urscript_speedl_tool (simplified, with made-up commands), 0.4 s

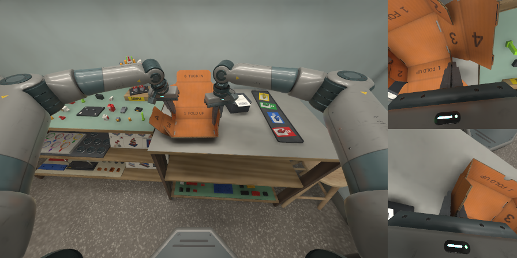R 114 454 504, 0 100 0, -96 0 -29, 9. L -113 433 571, 15 94 31, -98 11 15, 2. Base. Head 0 45. Camera 499, 0 71 71, 100 0 0

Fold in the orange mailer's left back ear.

right: speedl(in_tool([0.000, -0.001, 0.001, 0.00, 0.00, 0.00]), a=5)
right: rq_move(255)
left: speedl(in_tool([0.045, -0.017, 0.002, -0.29, -0.74, -0.17]), a=5)
left: rq_move(255)
set_base([0.000, 0.000, 0.000])
set_head([0.00, 0.00])
